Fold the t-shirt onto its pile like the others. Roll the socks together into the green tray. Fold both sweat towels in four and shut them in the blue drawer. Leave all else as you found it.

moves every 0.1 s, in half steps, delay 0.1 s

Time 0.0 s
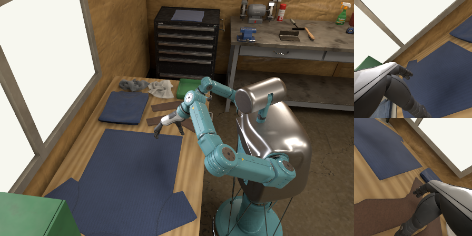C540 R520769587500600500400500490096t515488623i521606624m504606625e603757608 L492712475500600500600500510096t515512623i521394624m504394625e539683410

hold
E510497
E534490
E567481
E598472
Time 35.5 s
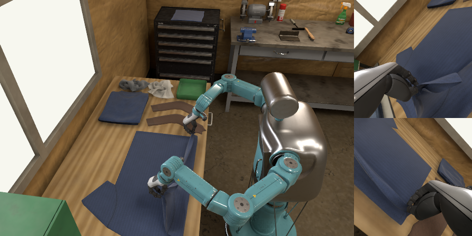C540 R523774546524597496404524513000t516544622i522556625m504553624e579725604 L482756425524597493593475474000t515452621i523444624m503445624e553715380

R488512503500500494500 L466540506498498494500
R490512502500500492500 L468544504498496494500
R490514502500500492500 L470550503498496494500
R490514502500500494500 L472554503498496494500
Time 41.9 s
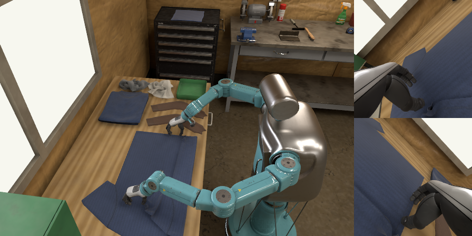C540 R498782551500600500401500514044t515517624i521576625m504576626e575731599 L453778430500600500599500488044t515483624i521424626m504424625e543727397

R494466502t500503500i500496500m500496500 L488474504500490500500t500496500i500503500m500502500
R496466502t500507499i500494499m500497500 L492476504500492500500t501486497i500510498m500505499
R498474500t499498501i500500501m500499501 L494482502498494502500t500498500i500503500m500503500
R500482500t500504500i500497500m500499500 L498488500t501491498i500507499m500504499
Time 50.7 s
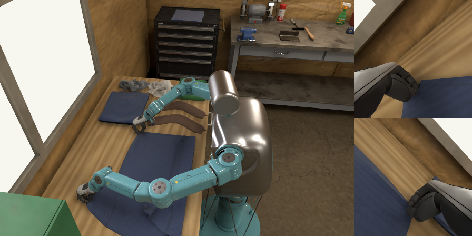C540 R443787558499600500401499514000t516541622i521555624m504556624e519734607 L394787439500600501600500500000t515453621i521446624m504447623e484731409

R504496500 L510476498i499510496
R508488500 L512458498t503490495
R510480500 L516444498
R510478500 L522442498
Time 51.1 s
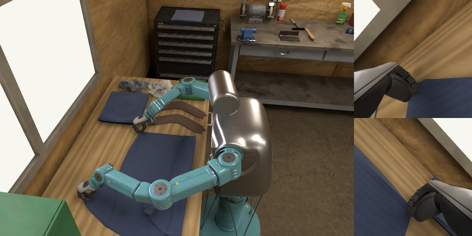C540 R444786558500600500401500514000t516541622i522555624m504556624e519733608 L396781439500600500600500500000t515453621i521445624m504447623e485729406

R508482500 L520452496t500505503i500501501m500501502
L510476498t500505504
R500498498 L502494500i500502501m500502502
Ri499489496 Lt501500501i500505500m500502500
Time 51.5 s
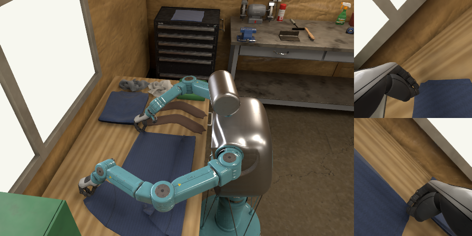C540 R445782558500600500401500514000t516541622i522555624m504555624e520732609 L399773438500600500600500500000t514457624i521445625m504447625e487726401

R500500500 L500500500t501494498i500505498m500503499
Rt501515494 Lt502485494i499510495m501505497
Rm501496499 Lt502487495i499508496m501504498
Lt501495498i500504498m500500499
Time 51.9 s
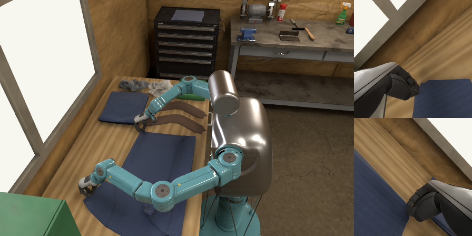C540 R445782558500600500401500514000t516541622i522555625m504555624e520732609 L399773438500600500600500500000t514456624i521448625m504450625e487726402

Lt501504500i501498500m500496500
Rt501516494m500495498 Lt500507501i501497501m500495501
Li500497501
hold
Ri498488495 Lt500505500i500496500m500496500
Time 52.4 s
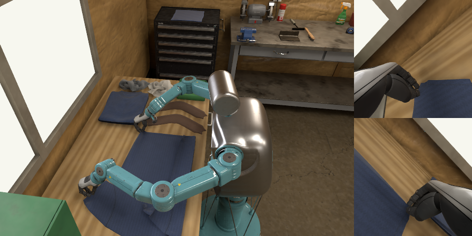C540 R445782558500600500401500514000t516542623i522556625m504555624e520732609 L399773438500600500600500500001t514461624i522444626m504445625e487726402

Lt501503500i500497500
hold
Ri499487495
Lt500504500i500496500m500496500
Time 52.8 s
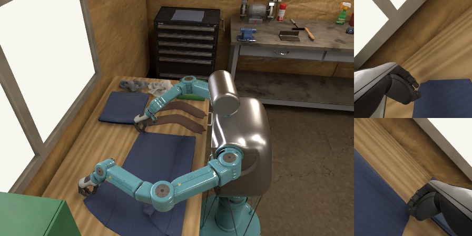C540 R445782558500600500401500514000t516542623i521556625m504555624e520732609 L399773438500600500600500500009t515465624i521441626m504441625e487726402

L498502502
Rt502516493m500495498 Lt500505500i500496500m500496500
L500504502t500505500i500495500m500495500
L500504502t500504500
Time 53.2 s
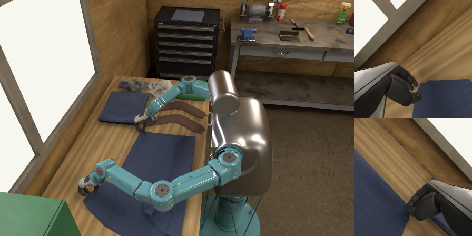C540 R445782558500600500401500514000t516542623i521556625m504554624e520732609 L399773439500600500600500500017t515469624i521437626m504437625e486726402

Lt500505500i500495500m500495500
L498504502
L498506502t500505500i500496500m500496500
L500508500i500497500m500497500
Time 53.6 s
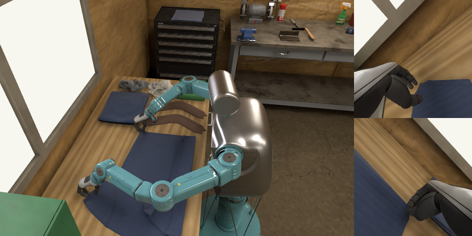C540 R445782558500600500401500514000t516541623i521556625m504554624e520732609 L398774439500600500600500500028t515474624i522432626m504432625e486726402

L500506500t500504500i500496500m500496500
L500508500t500503500m500497500
L500508502
L500512502
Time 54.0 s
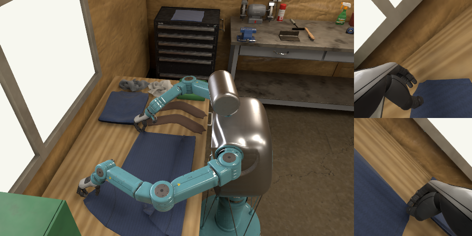C540 R445782558500600500401500514000t516541623i521556625m504554624e520732609 L398776439500600500600500500036t515478624i522428626m504427625e486727402

L500516502
L500526502
L500534500
L500534500
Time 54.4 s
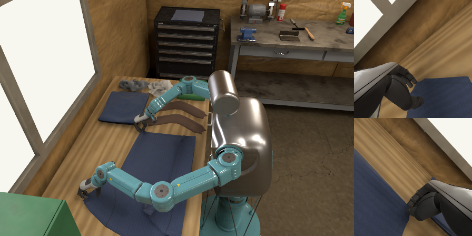C540 R445782558500600500401500514000t516542623i521556625m504554624e520732609 L398780440500600500600500500037t515479624i522427626m504427625e486728403

L500524500
L500512502
hold
hold
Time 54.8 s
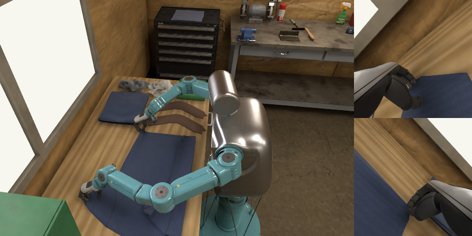C540 R445782558500600500401500514000t516541623i521556625m504554624e520732609 L398784440500600500600500500037t515479624i522427626m504427625e486731404

hold
L504504498
L508508498
hold
hold
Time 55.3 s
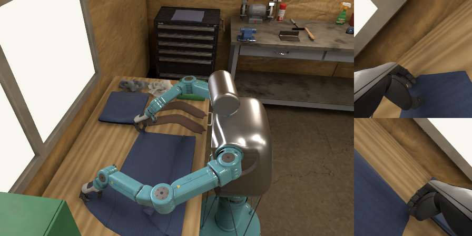C540 R445782558500600500401500514000t516542623i521556625m504554624e520732609 L399785440500600500600500500037t515479624i522427626m504427625e487731403

hold
L500502500
L500504500
L500506500
L500506500
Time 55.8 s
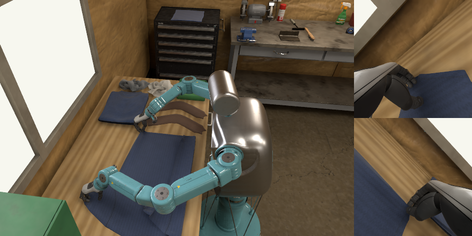C540 R445782558500600500401500514000t516541623i521556625m504554624e520732609 L399786439500600500600500500037t515479624i522427626m504427625e487732403

L500506500
L500508500
L500510500
Lt501501500i499499500
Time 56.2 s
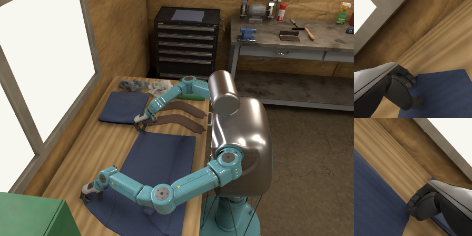C540 R445782558500600500401500514000t516542623i521556625m504554624e520732609 L399787440500600500600500500037t514479624i521427626m504427625e487732403

Lt501499500i500501500
Li500501500m500501500
Lt501497500i500503500m500502500
Lt501493499i500504499
Lt502482496i499512497m500505499
Lt503472491i499518495m500509497
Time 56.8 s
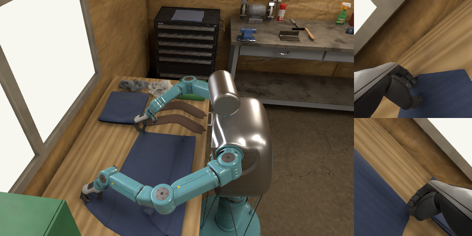C540 R445783558500600500401500514000t516542623i521556625m504554624e520732609 L399787440500600500600500500031t515476624i521430625m504429625e487732403

Lt502473491i499517495m500510497
Lt501485495i500510497m500507499
L502504500t500496500i500504500m500503501
L500506500t499501501i500502500m500500501
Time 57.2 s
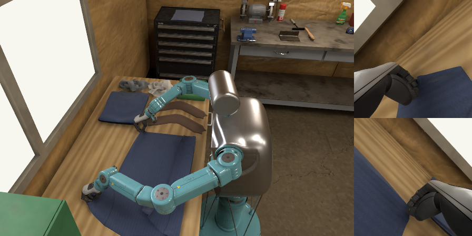C540 R445782558500600500401500514000t516542623i521556625m504554624e520732609 L400788440500600500600500500001t517457619i520442622m504439622e487732403

L500508498t499503502i500501501m500500502
Lt499505502
Lt499505502i501499501m500499501
Lt499506502i501497501m500497501
L502510500t499509503i500493502m500495502
Lt499511502i500491502m500494502
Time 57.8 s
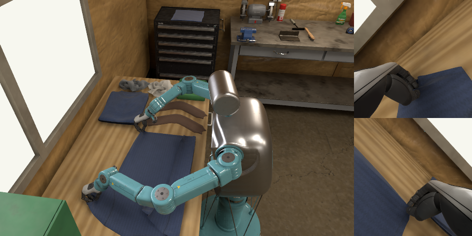C540 R445782558500600500401500514000t516542623i521556625m504554624e520732609 L399787440500600500600500500006t516462622i521443623m504439624e487732403

Lt500511502i500491502m500494502
L500510498t500511501i500492501m500495501
Lt500509501i500493501m500495501
hold
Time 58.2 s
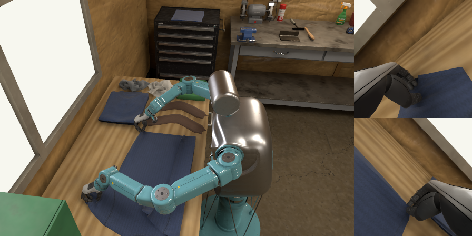C540 R446782558500600500401500514000t516542623i521556625m504554624e520732609 L399787440500600501600500500021t515471624i521435625m504435625e487732403

Lt500502501i501499501m500500501
L502510498t501491499i500503500m500502500
Lt502479494i500512497m500506498
L500508498t504468488i499519493m500510496
Lt503476490m500509497
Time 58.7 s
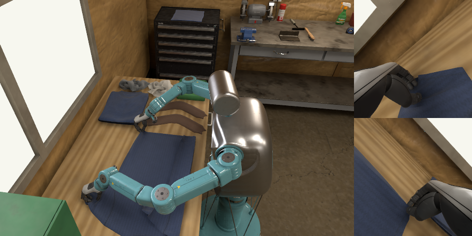C540 R445782558500600500401500514000t516542623i521556625m504554624e520732609 L399787440500600501600500500014t516465623i521437624m504436624e487732403

L500506500t502486494i499510496
Lt501489495i500509497m500503500
Lt501493498i500507499m500501501
L500508498t500497500i500504500m500500501
Lt500500501i500502500
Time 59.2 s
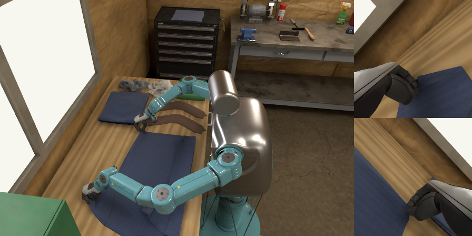C540 R445782558500600500401500514000t516542623i521556625m504554624e520732609 L399787440500600501600500500000t516457621i521443624m504443623e487733403

Lt500500501
Lt500502501i500500501m500499501
L502510500t499508503i500497502m500498502
Lt499503501i500497501m500498501
Lt500496499i500501499m500501500
Lt501488496i500506498m500503499
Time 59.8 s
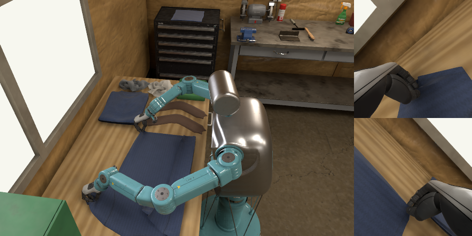C540 R446782558500600500401500514000t516542623i521556625m504554624e520732609 L399787440500600501600500500004t516461623i521443624m504442624e487732403

Lt502481493i500510496m500506498
L502508498t504473486i499517492m500509496
Lt504470483i499520491m501509496
L500510500t504469482i499521490m501509496
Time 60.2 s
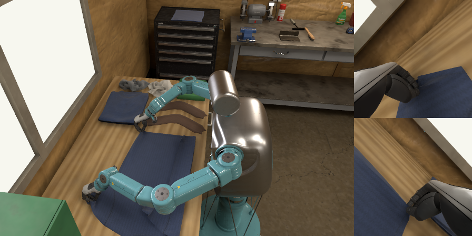C540 R446782558500600500401500514000t516542623i521556625m504554624e520732609 L400787440500600501600500500000t515458622i520443624m504446623e487732403

L500510498498500500500
Li501522490
Lt505468482
Lm500509496
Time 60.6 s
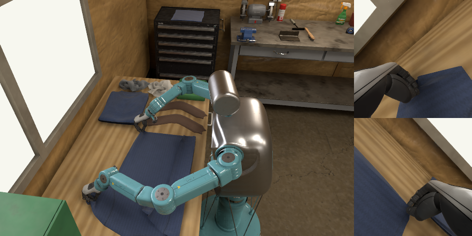C540 R446782558500600500401500514000t516542623i521556625m504554624e520732609 L399787439499600500600501500000t516457622i521443624m505446623e487733403

hold
Li499523489
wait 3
Rt503526487i499481491m501492496 L500508500
Rt504532482i499476488m501489494 L502506500
Rt504533481 L502502500m500509495
R500498500 L504496500
Ri498475487 L506486500
R502496498m501490494 L508478500t504467481m501507496
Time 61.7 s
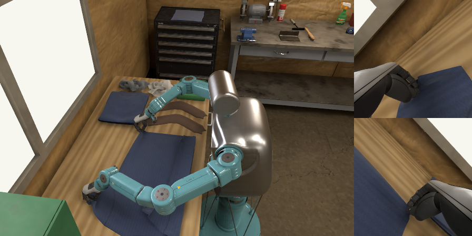C540 R445782558500600500401500514000t516542623i521556625m504553624e520732609 L400787439500600500600500500000t516457622i521443624m503448623e487732402

R502496498t504533481 L508474500i499524489
R504494500t504533481 L510474500
R504492500 L512470498m501507496
R506492500 L516464498
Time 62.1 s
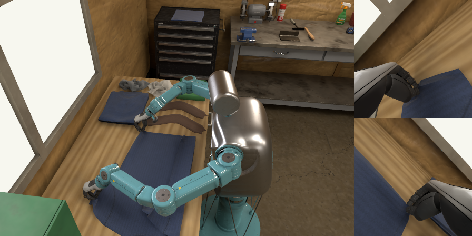C540 R446781558500600500401500514000t517542623i522556625m505553624e520732609 L402781439500600500600500500000t516457623i520443625m503449622e488730400

R508490498 L520456496500500498500
R510486498 L524452496
R512484498 L526450496
R514484500 L530450496
